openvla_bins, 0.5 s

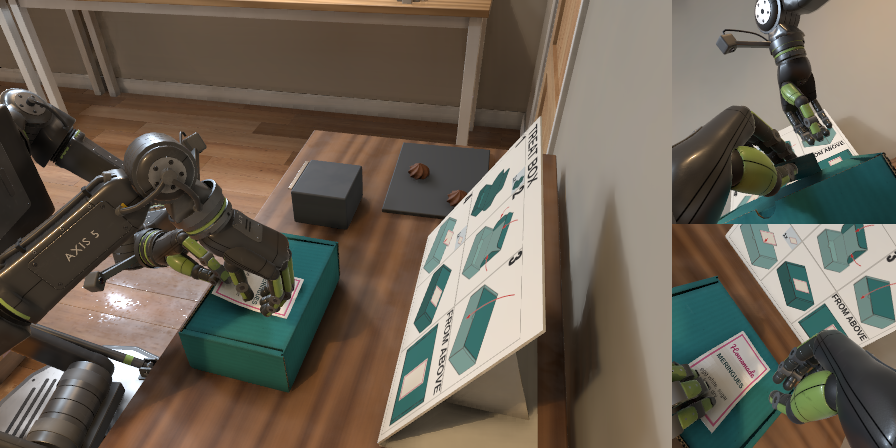R -104 91 696, -11 80 60, 99 4 13, 7, tips 15 35 124, 21 58 125, 4 58 125, -12 59 122, -27 61 109. L -160 76 768, 82 53 -21, -29 70 65, 0, tips 15 -40 124, 21 -51 126, 4 -54 125, -13 -53 121, -28 -50 109. Base. Camera 636, -5 -78 -62

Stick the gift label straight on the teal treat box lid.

146 131 172 127 128 126 19 128 128 128 128 128 128 128 128 128 128 128 128 128 128 128 128 128 128 128 128 128 0 129 127 128 128 127 128 128 128 128 128 128 128 128 128 128 128 128 128
